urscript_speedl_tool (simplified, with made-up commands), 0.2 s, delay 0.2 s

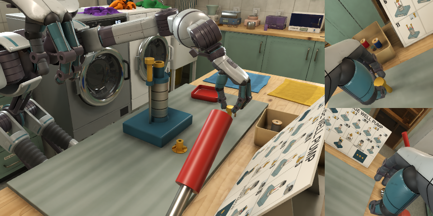R -203 155 483, 1 100 0, 82 -1 -57, 48, tips 22 23 153, 34 93 155, 9 92 154. L 237 386 823, 0 100 -1, -87 1 50, 18, tips 21 -38 153, 34 -77 155, 8 -77 154. Camera 1374, 1 44 90, 100 -1 0

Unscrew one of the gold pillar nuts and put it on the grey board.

right: speedl(in_tool([0.000, 0.000, 0.000, 0.00, 0.00, 0.00]), a=5)
right: rq_move(152)
right: set_thumb([0.000, 0.000, 0.000])
right: set_index([0.000, 0.000, 0.000])
right: set_middle([0.000, 0.000, 0.000])
left: speedl(in_tool([0.013, 0.010, -0.127, 0.02, 0.00, 0.04]), a=5)
left: rq_move(208)
left: set_thumb([0.002, 0.012, 0.001])
left: set_index([0.000, -0.013, 0.001])
left: set_middle([0.000, -0.012, 0.001])
